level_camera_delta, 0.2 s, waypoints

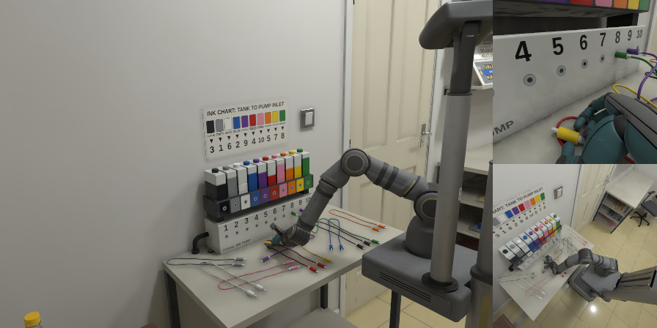R 58 691 1298, -69 66 29, 39 0 92, 12, tips 14 22 90, 15 57 91, 5 37 63. Base. Camera 696, -1 26 96, 100 5 0

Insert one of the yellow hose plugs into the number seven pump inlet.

R500500500500500500501t500500500i500500500m500500499
